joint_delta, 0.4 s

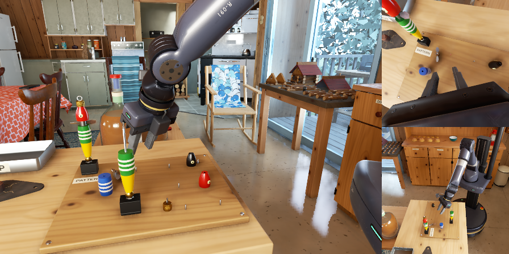R joints -4 45 88 145 -26 60, 617 -18 103, 43 -22 -88, -46 -89 0, 36. Torso joints 507. Camera 355 448 320, 27 -91 -31, -96 -29 0

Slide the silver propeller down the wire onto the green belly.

R520603359552490405500
